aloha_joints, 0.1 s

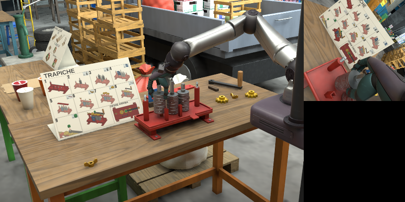R joints 10 68 80 99 73 -67 -109, 516 329 152, 5 -9 -99, 91 42 0, 46, tips 15 17 124, 24 77 125, 5 77 125, -10 43 56, -22 42 51. Torso joints 738. Base. Camera -736 1049 707, 81 -44 -37, -49 -87 -5
[0.172, 1.183, 1.404, 1.736, 1.267, -1.172, -1.907, 0.48, 0.015, 0.017, 0.124, 0.024, 0.077, 0.125, 0.005, 0.077, 0.125, -0.010, 0.043, 0.056, -0.022, 0.042, 0.051, 0.738, 0.000, 0.000, 0.000]

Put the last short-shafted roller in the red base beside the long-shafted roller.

[0.194, 1.184, 1.411, 1.746, 1.270, -1.159, -1.920, 0.32, 0.017, 0.058, 0.110, 0.021, 0.055, 0.120, 0.005, 0.057, 0.119, -0.010, 0.043, 0.056, -0.021, 0.041, 0.052, 0.738, 0.000, 0.000, 0.000]
